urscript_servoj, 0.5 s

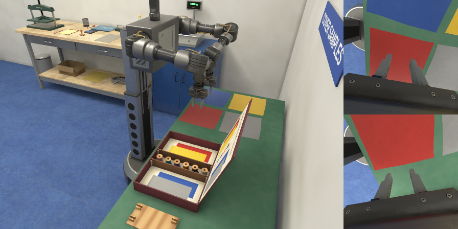R joints 89 9 -113 116 -69 -11 104, 392 -81 937, 0 0 -100, 100 3 0, 41. L joints 90 13 -114 120 -69 -12 107, 386 108 936, 0 0 -100, 100 3 0, 43. Torso joints 839. Base. Camera 837 -1337 1752, -37 74 -56, 89 45 0
servoj([1.5555, 0.1573, -1.9688, 2.0250, -1.2123, -0.1834, 1.8072]) # right
rq_move(160) # right
servoj([1.5642, 0.2205, -1.9946, 2.0919, -1.2009, -0.2121, 1.8636]) # left
rq_move(156) # left
set_torso([0.839])
set_base([0.000, 0.000, 0.0000])

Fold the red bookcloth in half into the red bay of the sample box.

servoj([1.4172, 0.1287, -2.0509, 1.8648, -1.1284, -0.2863, 1.6745]) # right
servoj([1.4192, 0.2222, -2.0707, 1.9468, -1.1201, -0.3290, 1.7220]) # left
set_base([0.000, 0.000, -0.0005])
